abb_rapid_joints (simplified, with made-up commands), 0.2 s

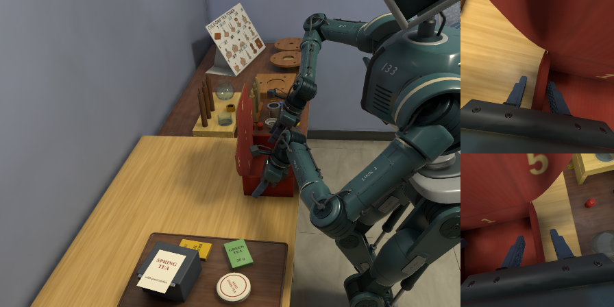R joints 84 57 -113 132 33 -72 96, 412 -213 76, 54 -5 -84, -9 -100 0, 50. L joints 49 19 -78 104 21 -87 71, 466 17 28, 54 -3 -84, -11 -99 -4, 40. Torso joints 404. Base. Camera 403 1023 878, 11 -81 -57, -99 -6 -10
T_ROB_R: MoveAbsJ [83.9,56.8,-113.4,132.4,33.3,-72.0,96.2], v10, fine, tool0;
T_ROB_R: g_MoveTo 49.7;
T_ROB_L: MoveAbsJ [49.5,19.5,-78.5,103.9,20.7,-86.8,70.9], v10, fine, tool0;
T_ROB_L: g_MoveTo 40.3;
Set_torso [404.2];
Set_base [0.0,0.0,0.0];

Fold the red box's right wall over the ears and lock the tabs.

T_ROB_R: MoveAbsJ [88.2,64.5,-111.9,138.0,41.6,-72.4,89.4], v300, fine, tool0;
T_ROB_R: g_MoveTo 89.7;
T_ROB_L: MoveAbsJ [48.6,21.5,-77.4,109.5,19.7,-87.4,73.0], v150, fine, tool0;
Set_base [-0.1,0.2,0.0];
